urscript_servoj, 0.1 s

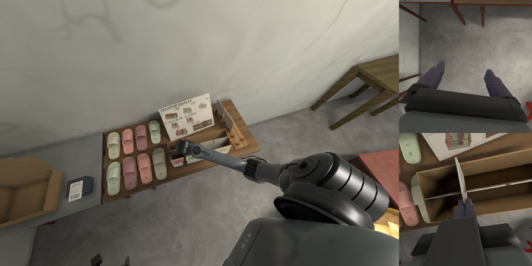R joints 8 16 -23 85 -3 -75 60, 511 -248 944, 29 -19 -94, -55 -84 1, 6. L joints -29 7 0 133 31 -83 120, 326 328 1067, 35 14 -93, -48 -82 -30, 94. Torso joints 669. Base. Head -49 60. Camera 204 -50 1785, 33 -37 -87, -75 -66 0
servoj([0.1385, 0.2807, -0.3988, 1.4920, -0.0566, -1.3159, 1.0432]) # right
rq_move(238) # right
servoj([-0.5044, 0.1241, -0.0078, 2.3231, 0.5487, -1.4517, 2.1014]) # left
rq_move(0) # left
set_torso([0.669])
set_base([0.000, 0.000, 0.0000])
set_head([-0.8476, 1.0506])

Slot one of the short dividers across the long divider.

servoj([0.1534, 0.2791, -0.4342, 1.3972, -0.0450, -1.2307, 1.0621]) # right
rq_move(255) # right
servoj([-0.5044, 0.1198, -0.0053, 2.3216, 0.5476, -1.4498, 2.0977]) # left
